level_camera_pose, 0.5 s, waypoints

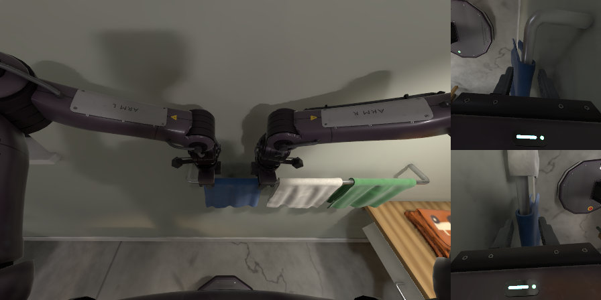R 128 483 316, 0 99 16, 0 16 -99, 43. L -59 483 317, 0 99 16, -1 -16 99, 43. Base. Head 0 45. Camera 1253, 0 71 70, 100 0 0
R532621329500599516500516401043 L485621329500599516499484599043 B500500500 E500500

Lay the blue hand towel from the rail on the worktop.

R532621329500599516500516401036 L485621329500599516499484599036 E499500
